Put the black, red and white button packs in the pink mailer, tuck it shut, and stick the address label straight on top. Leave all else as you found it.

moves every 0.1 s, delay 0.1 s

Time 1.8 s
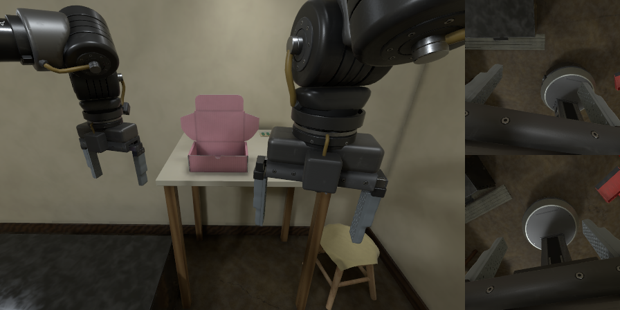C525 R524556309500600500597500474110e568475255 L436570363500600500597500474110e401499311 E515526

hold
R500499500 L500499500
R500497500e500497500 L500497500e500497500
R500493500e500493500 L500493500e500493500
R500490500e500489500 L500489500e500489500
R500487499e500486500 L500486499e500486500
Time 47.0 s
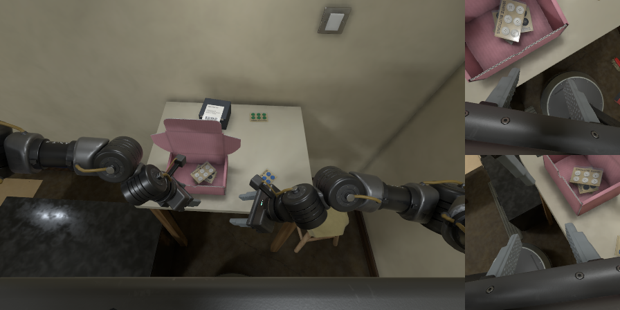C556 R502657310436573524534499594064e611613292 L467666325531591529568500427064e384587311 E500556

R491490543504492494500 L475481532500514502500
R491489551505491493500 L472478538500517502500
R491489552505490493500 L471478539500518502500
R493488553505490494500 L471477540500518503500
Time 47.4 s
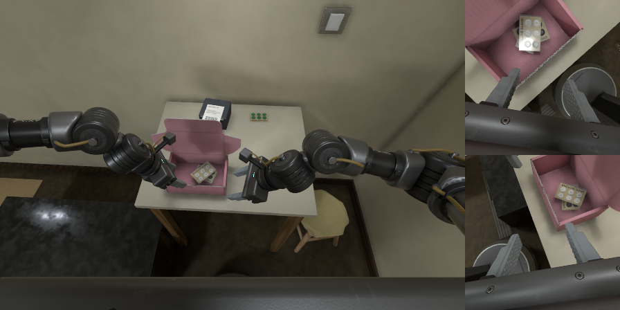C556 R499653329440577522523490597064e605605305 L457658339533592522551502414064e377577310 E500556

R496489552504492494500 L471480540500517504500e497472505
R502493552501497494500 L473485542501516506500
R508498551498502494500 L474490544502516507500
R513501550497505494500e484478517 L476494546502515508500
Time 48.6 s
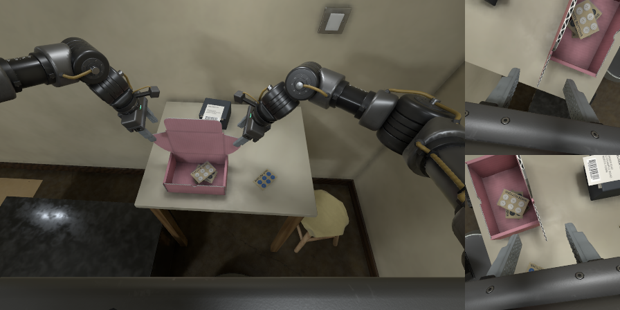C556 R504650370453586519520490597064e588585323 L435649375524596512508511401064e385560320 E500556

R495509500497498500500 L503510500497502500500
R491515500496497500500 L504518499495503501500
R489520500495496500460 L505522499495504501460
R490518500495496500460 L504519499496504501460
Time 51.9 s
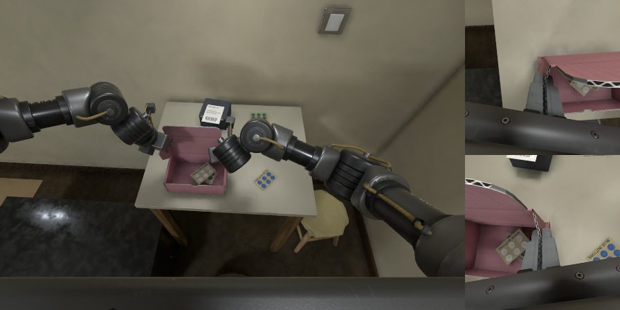C556 R494661362492579560598497518002e566613310 L442661365508593536595504470002e384577315 E500556

R496503495507515502500 L504503494507485496500
R496504493510512502500 L503504493509487496500
R497506491513509502500 L502506492512491496500e492513489
R497507490515506501500 L502508491514494497500
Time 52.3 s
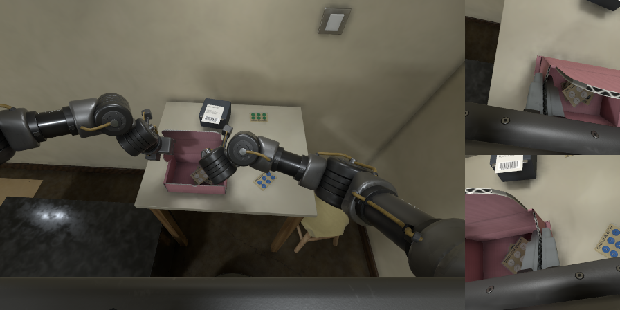C556 R492662360504573569600500495002e561615308 L443662363503589546600500492002e384582313 E500556

R498508490515503500500 L501508490515497498500
R499508491514501500500 L501508490514500498500
R499508492513500499500 L501508491513501499500
R499507494512499499500 L501508493511501499500
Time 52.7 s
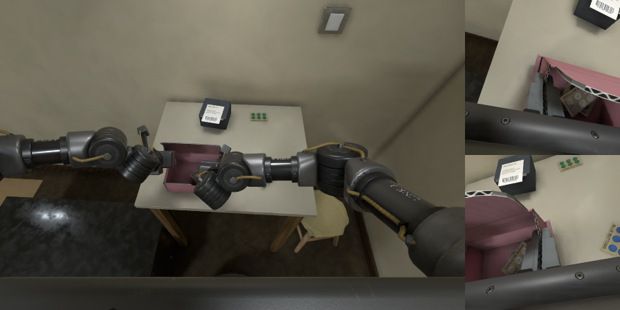C556 R492665356508556582599502489002e557607314 L444665359503576565600498498002e378588305 E500556

R500506495510499499500 L502508494509501499500
R500506495510499499500 L501507495509501500500
R500505496509500499500 L500506495508501500500
R499504496507500499540 L499505496507501500500
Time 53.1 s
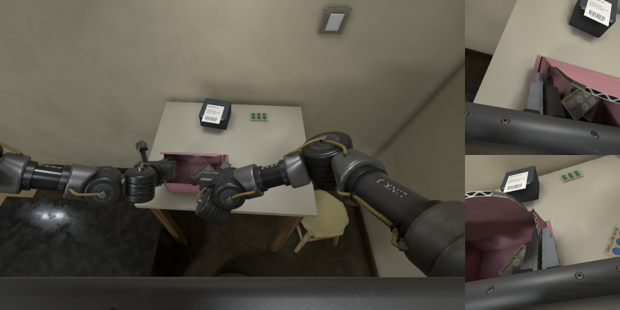C556 R492668354508542590600503491002e550604316 L444668357503565576600497498002e379590305 E500556

R500502498505500499540
R500500499502500500540 L500501499501501501500
R500500500500500500529
R500500500
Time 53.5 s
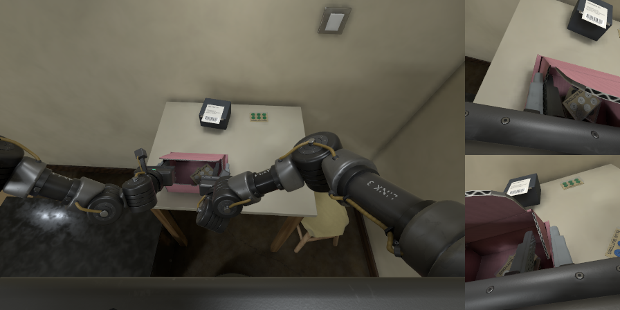C556 R491669353508535593600502491030e547604315 L443669355504560580600498497002e383591308 E500556

hold
hold
hold
R500498493498500500500
R499495486495499501500
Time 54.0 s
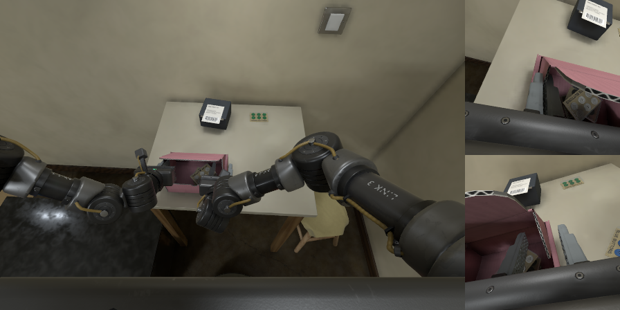C556 R491669353508536593600502491045e547604315 L443669355504560580600498497002e383591308 E500556

R501492479491499501500 L500501500501500499500e499505496
R505490476488498501533 L500502499502500499500e501510495
R515493483486494502500 L500504499504500500500e506514496
R524496494486491504500 L501505498506500500500e511519496
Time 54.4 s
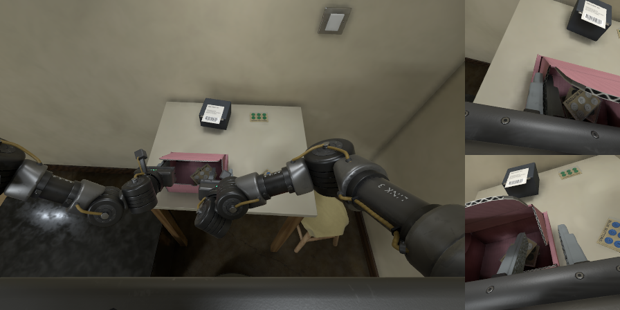C556 R492666345506547588600502492045e555608313 L443669355504559581600498496002e383593307 E500556

R532499503487489505500 L501507497508501500500e513526491
R535500507487488505500 L500508497510501500500e511531484
R536500509487487505500 L500508496510500499500e508531480
R535501509486488504500e544442521 L499507496510500499500e506529478
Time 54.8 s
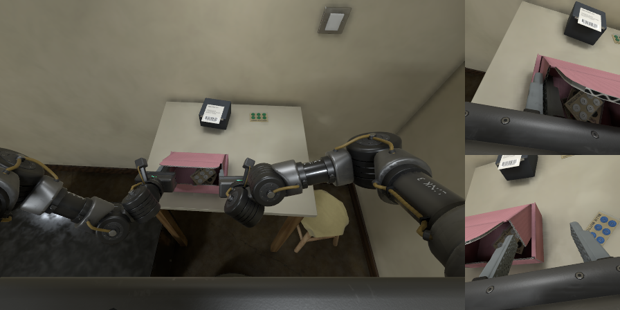C556 R504665344489563577599509507078e577602317 L443671354505549587600499495002e387603303 E500556

R529500512486488505500e543451511 L499507496510500500500e506528477
R519499516487488506500 L499508496510500500500e506527477
R502497525489488508500 L500508497511500499500e507525476
R485497532489488509500 L500507497510500499500e507522477
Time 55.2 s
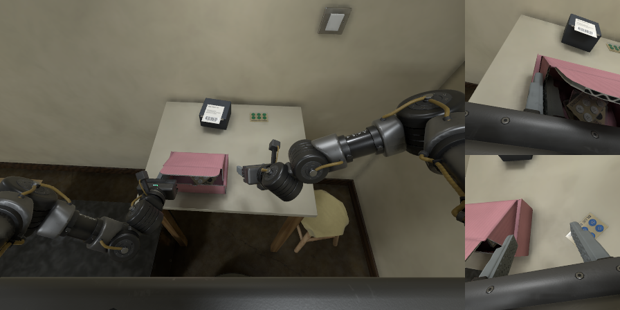C556 R516664349472575560596519522078e595581323 L443674353505536593600499495002e390615294 E500556

R469500533490488511500 L499505498506500500500e504514484
R460505528491488512500 L498502500501500500500e498505492
R453511523493488513500 L499498501496500500500e492497498
R450514520494488513500 L500495501493500500500e487491501
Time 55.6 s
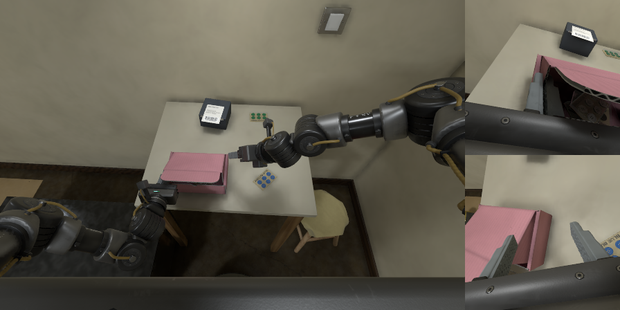C556 R505665362451576542587537534078e593578324 L443676353505527596600499495002e392621287 E500556

R448515519494488514500 L500494502492500500500e486489502
R449515518493489514500 L500493502492500500500e487489502
R452516515494490513500 L500493502492500500500
R458515511495491511500 L500493502492501500500
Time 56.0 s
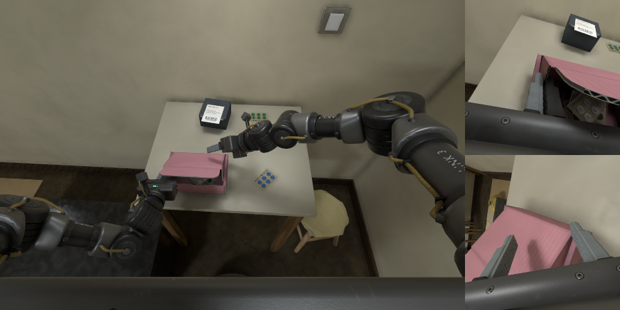C556 R484671371431568525571556543078e575587325 L443674353505538592600499495002e386617288 E500556

R471513503497494507500 L500494503493501501500
R484511496498497504500 L500494502494501501500
R494509493499499502500 L500496501496500501500
R499506495 L501497501497500500540
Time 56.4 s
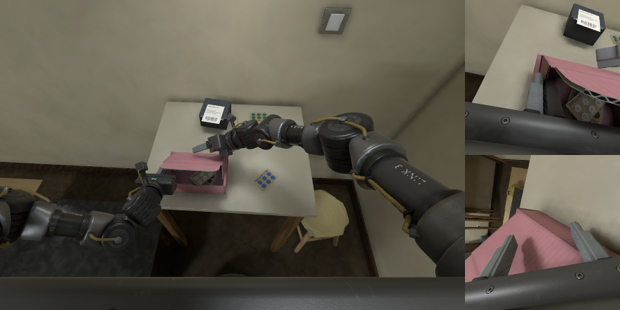C556 R471676373421560514559566546078e559597321 L443672354505549587600500494002e382611290 E500556

R499503497 L501498501499500500540
L499499500500500500540
R499500499 L500500500500500500540
L500500500500500500540
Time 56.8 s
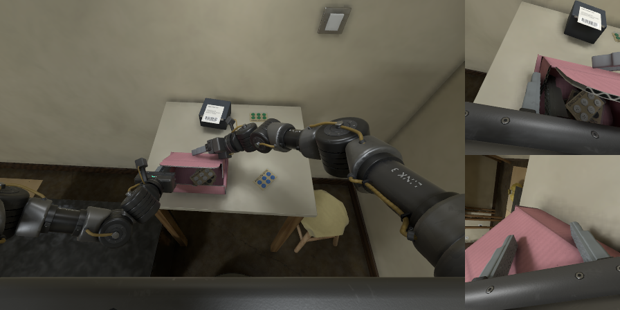C556 R471678372421560514559567546078e558598320 L443671354505551586600500494015e381610291 E500556

L500500500500500500530
hold
hold
hold
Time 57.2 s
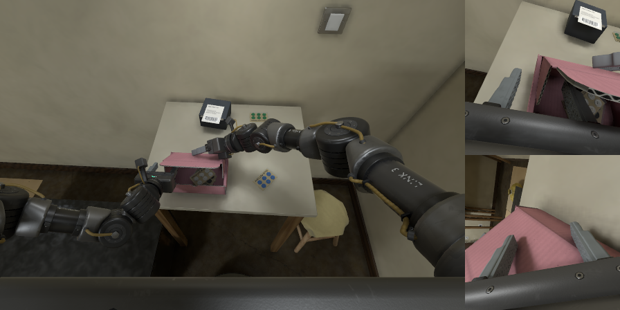C556 R471678372421560514559567546078e558598320 L443671354505551586600500494060e381610291 E500556

hold
L500496494497500500500
L500493488493500500500
L501487480489500500500e485483502
L502483475486500501515e483479503
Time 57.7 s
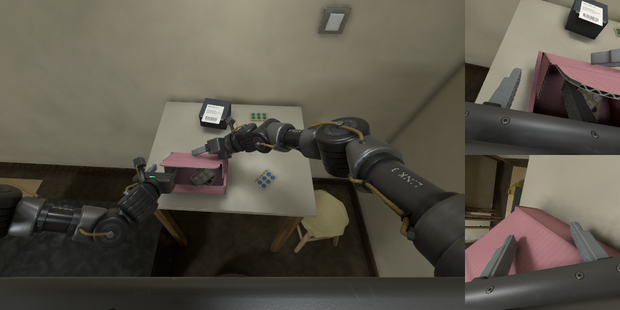C556 R471678372421560514559567546078e558598320 L443669351505557582600500494060e379608291 E500556

L504484478489500501500e489485503
L506487485494500501500
L508490490496500501500
L508490491496499501500e510497513
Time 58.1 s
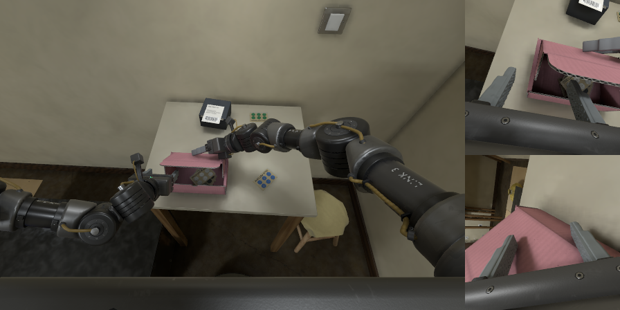C556 R471678372421560514559567546078e558598320 L445663343504567574600501494075e375602292 E500556

L511490490497499500500e521489531
L511491489497500500500e534473551
L513491491497500500500e539452561
L510491494498499502500e533445552
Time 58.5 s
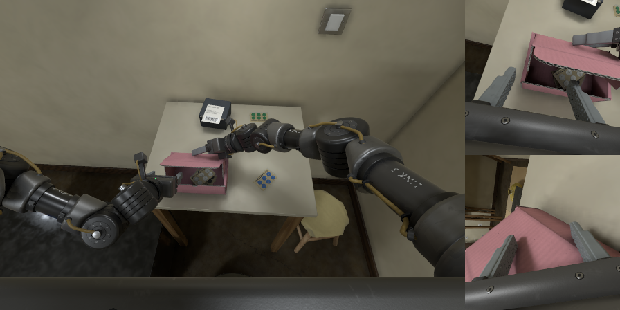C556 R471678372421560514559567546078e558598320 L449659338504571570600500494075e383597304 E500556

R501500500 L508490495e521458532
L509490492e513479515
L511491490e510492507
L513491490499500500500e508497505
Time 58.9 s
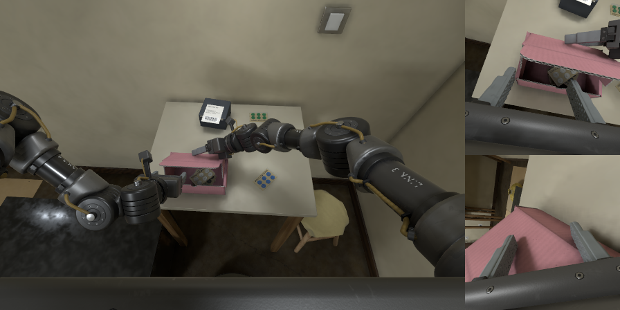C556 R471678371421560514559567546078e558598320 L453655336502572569600502495075e394579320 E500556

L522488493e510506503
L537482496500500499500e515517501
L540480500501500499500e515522499
R500500500 L532484502502500499500e512519498
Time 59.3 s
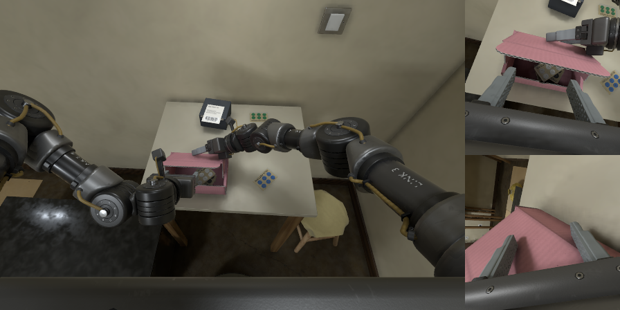C556 R471678371421560514559567546078e558598320 L465649333503572569600501495075e399582321 E500556

L519490502e508511499
Le503504499
L501499501
hold
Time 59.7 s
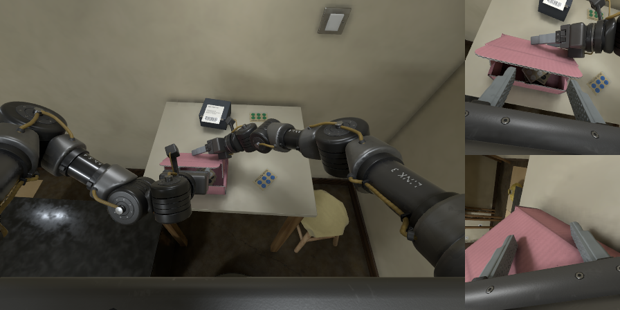C556 R471678372421560514559567546078e558598320 L472645334503571570600501495075e402587321 E500556

hold
R501500499500501500500 L501501502
L500502504e493509493
R500499499499501500500 L500504506499501500500
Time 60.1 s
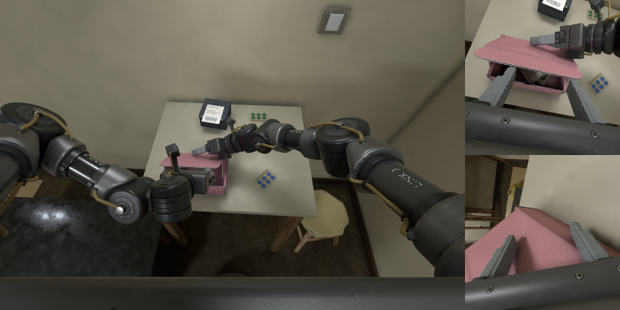C556 R471678371421560515559567546078e558598320 L472646335503571571600500495075e402588320 E500556

R500499499498501500500 L500506507
L500507507
R500500500499501500500 L500507506
L501507503502500500500
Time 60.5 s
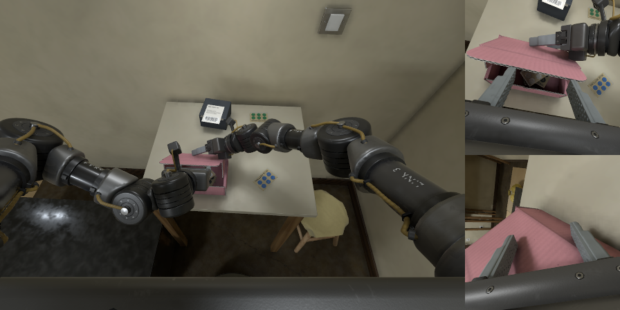C556 R471678371421560514559568544078e559598320 L472648338504572570600500494075e400593316 E500556

L501508500504499500500
L501511500504499500500e511486513
R500501499 L500514500504500500500e512488511
L499518499504500500500e514491509
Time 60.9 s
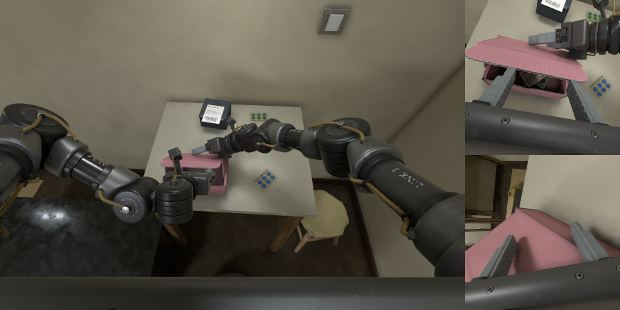C556 R471678372421560515560567544079e559598321 L472651337504568574600500495075e403588321 E500556

L499521499504500500500e515496507
L499524501
L499526502e504512496
L499525504e499514494
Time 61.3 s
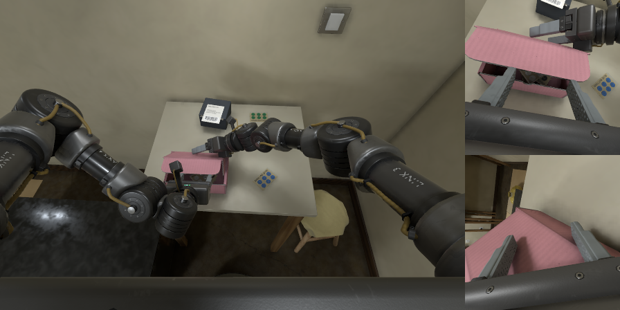C556 R471677373421560516560567544079e559598321 L472658335505564577600500494075e410584325 E500556

L499524506e499514493
R499503496500499499500 L499521510e498511494
R499503496501498499500 L499519512
R499503496501498499500 L500517514
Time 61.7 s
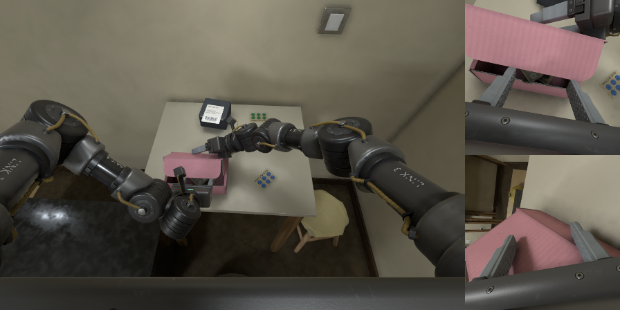C556 R471677372421559516560567544078e559598320 L472668337505564576600500494075e411589323 E500556

R500504495502497499500 L500516514
R500505494505495499500 L500515512
R500506493507493498500 L499513509
R501507492508492497500 L499509504
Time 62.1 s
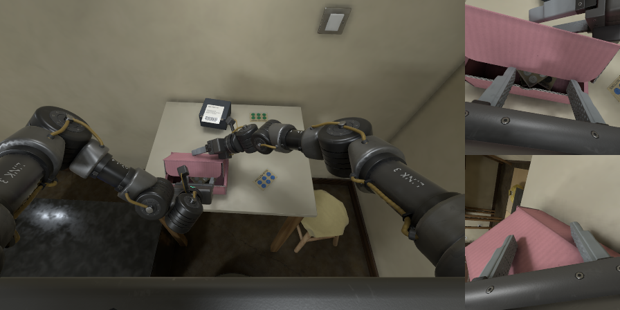C556 R471678371421559516558565550078e559598320 L472674342505564576600500494075e412592322 E500556

R501507493509492497500 L500506501
R501507493509493497500 L500503499
R501508493508493498500 L500500496
R501508494507493498500 L499498491
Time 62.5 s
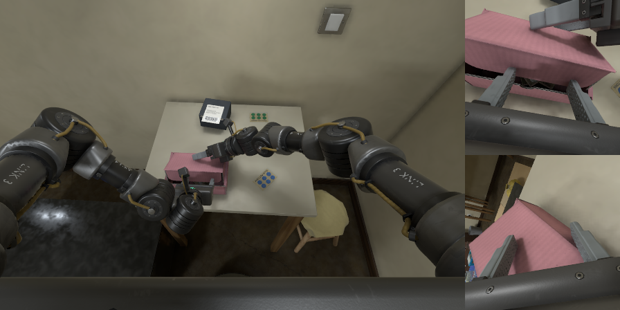C556 R471679370421559516554556563078e560598320 L472676342504564576600500494075e413592322 E500556

R501508494505494498500 L499497486
R501507495504496498500 L499497487
R501505497503497498500 L499498490
R501503497 L500499495
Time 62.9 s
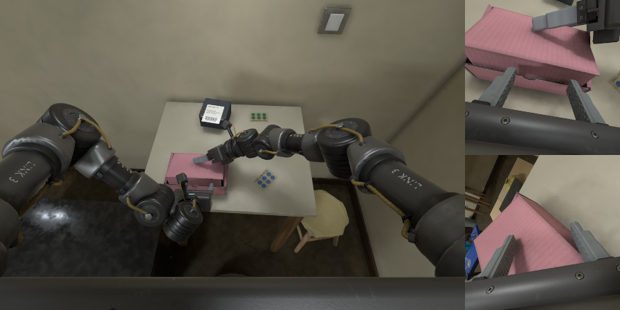C556 R471680369421559515551550570078e560599320 L472675337504564576600500494075e416591323 E500556

hold
hold
hold
R502499500 L497496502499500500500
R504495502 L495491505498500500500
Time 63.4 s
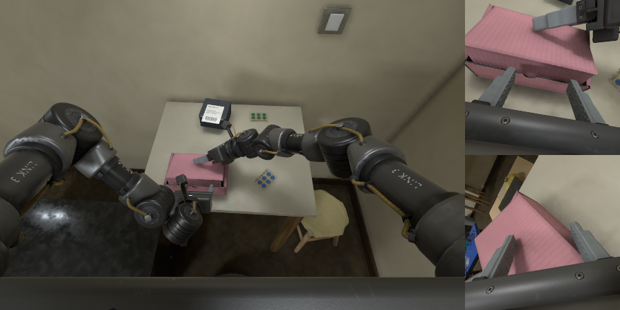C556 R471680368421559515550550571078e560598320 L472675336504564576600500494075e417591323 E500556

R508487505501499499500e509485508 L492484510497500500500
R511481506502499499500e515479511 L491481514497500500500
R519476504504497497500 L493485520498500500500
R527475498506494496460 L496493523
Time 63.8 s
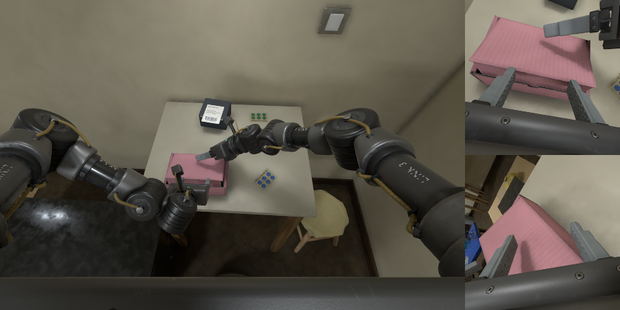C556 R474676370421560515550548572078e564593323 L469669340504567574600500495075e403592319 E500556

R537476492508492495460 L499501521499500500500
R543481485510491494460 L502508514
R547485478511490493500e548474500 L501514505
R548489473511489493460e550480494 L501517499
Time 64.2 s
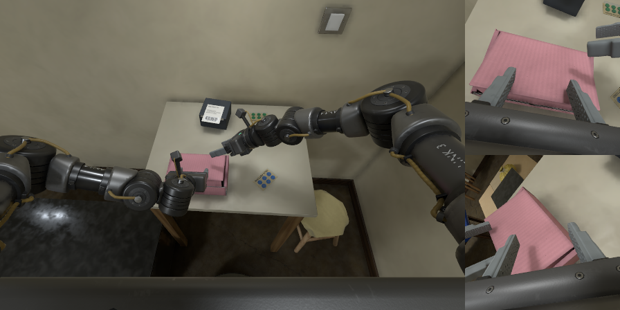C556 R489666367425564515546535582064e580580327 L468669348504569572600500495075e395599311 E500556

R548491471511489493460e549483490 L500519496
R545491473511490493463e545486487 L500520495
R535494480509492494500e536492487 L500515496
R523496487506494496500e524495490 L500511497500500500500
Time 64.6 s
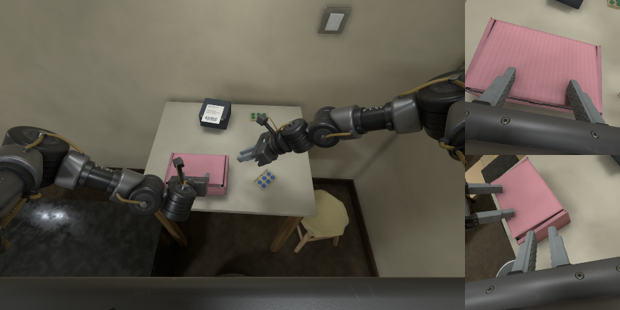C556 R508661355430569515536516592011e600572323 L468677347504568573600500495075e401597315 E500556

R510499493 L499506499
R502499498
hold
hold
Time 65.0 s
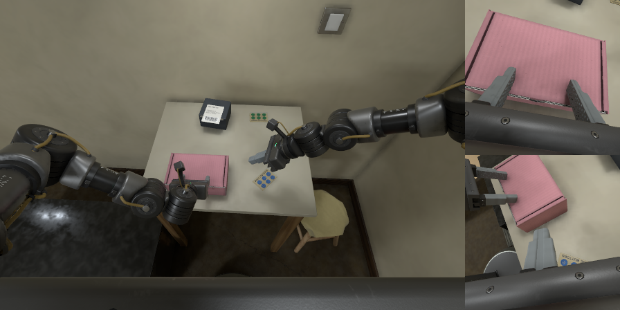C556 R515660352431571515531510594000e607571320 L468680347504568573600500495075e403597316 E500556

L500495500
L501489501500499499479
L502485507499497496500
R500500500 L503484513498495494500
